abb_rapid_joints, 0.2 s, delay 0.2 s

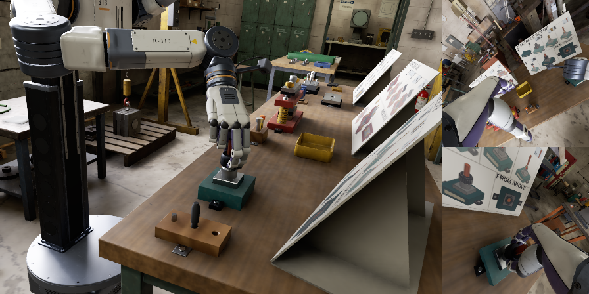R joints 73 43 -73 84 40 -93 89, 659 -333 933, 0 1 -100, 61 -80 0, 33, tips 15 23 124, 24 71 125, 6 71 125, -10 42 56, -22 41 51. L joints 123 9 -82 84 85 -97 75, 518 -58 1269, 0 0 -100, -100 0 0, 96, tips 15 12 123, 21 -106 124, 4 -106 125, -13 -107 122, -28 -104 102. Torso joints 684. Camera 832 -931 1192, -29 89 -36, 93 35 10
T_ROB_R: MoveAbsJ [72.6,43.3,-72.7,84.0,40.1,-93.3,88.8], vmax, fine, tool0;
T_ROB_R: g_MoveTo 32.7;
T_ROB_R: Set_thumb [15.5,23.4,124.2];
T_ROB_R: Set_index [23.5,70.9,125.1];
T_ROB_R: Set_middle [5.7,71.3,125.4];
T_ROB_R: Set_ring [-9.7,42.3,55.9];
T_ROB_R: Set_little [-21.9,41.3,51.0];
T_ROB_L: MoveAbsJ [123.2,8.7,-82.1,83.8,85.4,-96.9,74.6], vmax, fine, tool0;
T_ROB_L: g_MoveTo 96.0;
T_ROB_L: Set_thumb [15.1,12.0,123.1];
T_ROB_L: Set_index [21.1,-105.7,124.2];
T_ROB_L: Set_middle [4.0,-106.2,125.3];
T_ROB_L: Set_ring [-12.5,-106.9,121.6];
T_ROB_L: Set_little [-28.1,-104.4,102.2];
Set_torso [683.6];

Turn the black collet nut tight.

T_ROB_R: MoveAbsJ [73.8,33.6,-71.4,70.8,39.2,-109.5,109.4], vmax, fine, tool0;
T_ROB_R: g_MoveTo 17.7;
T_ROB_R: Set_thumb [15.4,41.8,119.2];
T_ROB_R: Set_index [22.5,61.4,123.1];
T_ROB_R: Set_middle [5.7,61.8,122.4];
T_ROB_R: Set_ring [-9.8,41.7,56.0];
T_ROB_R: Set_little [-21.5,41.3,51.0];
T_ROB_L: MoveAbsJ [123.3,8.6,-82.1,83.9,85.5,-97.0,74.7], vmax, fine, tool0;
